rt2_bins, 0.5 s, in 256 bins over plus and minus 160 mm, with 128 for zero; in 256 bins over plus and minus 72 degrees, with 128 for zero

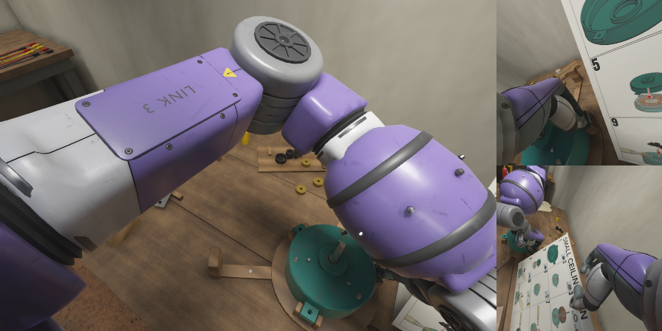R 463 -332 322, 0 0 -100, 61 79 0, 16, tips 17 25 106, 17 69 108, 6 44 74, -10 40 66. L 416 -66 68, 1 0 -100, -87 -50 -1, 0, tips 15 -36 124, 16 -57 126, 7 -44 65, -10 -42 58. Base. Head 32 47. Camera 161 42 490, 58 36 -73, 53 -85 0

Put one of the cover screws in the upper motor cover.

0 128 128 128 128 128 128 212 128 128 128 128 128 128 128 128 128 128 128 128 128 128 124 128 128 128 255 128 128 128 128 128 128 128 128 128 128 128 128 128 128 128 128 128
